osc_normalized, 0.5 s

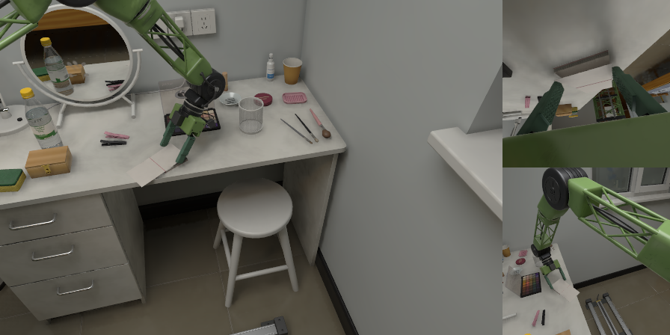R 862 72 25, -59 1 -81, 0 -100 -1, 87. Base. Camera 517 -759 772, 45 57 -68, 78 -62 0

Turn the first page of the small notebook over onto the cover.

[-0.058, 0.011, 0.099, 0.013, -0.472, 0.046, -0.62, 0.000, 0.000, 0.000]
